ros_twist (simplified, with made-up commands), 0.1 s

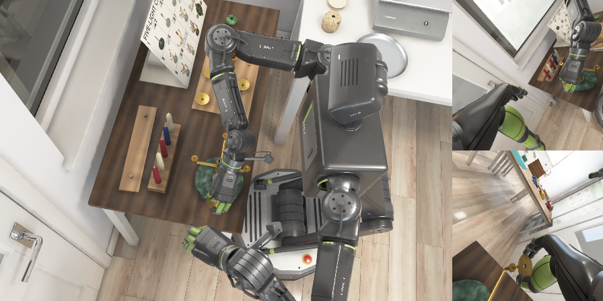R 349 133 178, 33 6 -94, 6 99 8, 42, tips 16 18 125, 23 74 125, 6 75 125, -10 43 56, -22 42 51. L 361 324 399, 0 0 -100, -76 64 0, 96, tips 15 12 123, 21 -106 124, 4 -106 125, -13 -107 122, -28 -104 102. Base. Camera 382 533 1448, -4 -41 -91, -100 -1 5

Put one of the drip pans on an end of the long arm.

right_twist: {linear: {x: 0.004, y: 0.005, z: -0.034}, angular: {x: 0.07, y: 0.06, z: 0.00}}
right_gripper: {position: 0.027}
right_thumb: {thumb_x: 0.000, thumb_y: 0.000, thumb_z: 0.000}
right_index: {index_x: 0.000, index_y: 0.000, index_z: 0.000}
right_middle: {middle_x: 0.000, middle_y: 0.000, middle_z: 0.000}
right_ring: {ring_x: 0.000, ring_y: 0.000, ring_z: 0.000}
right_little: {little_x: 0.000, little_y: 0.000, little_z: 0.000}
left_twist: {linear: {x: 0.000, y: 0.000, z: 0.000}, angular: {x: 0.00, y: 0.00, z: 0.00}}
left_gripper: {position: 0.096}
left_thumb: {thumb_x: 0.000, thumb_y: 0.000, thumb_z: 0.000}
left_index: {index_x: 0.000, index_y: 0.000, index_z: 0.000}
left_middle: {middle_x: 0.000, middle_y: 0.000, middle_z: 0.000}
left_ring: {ring_x: 0.000, ring_y: 0.000, ring_z: 0.000}
left_little: {little_x: 0.000, little_y: 0.000, little_z: 0.000}
cmd_vel: {linear: {x: 0.000, y: 0.000}, angular: {z: 0.00}}
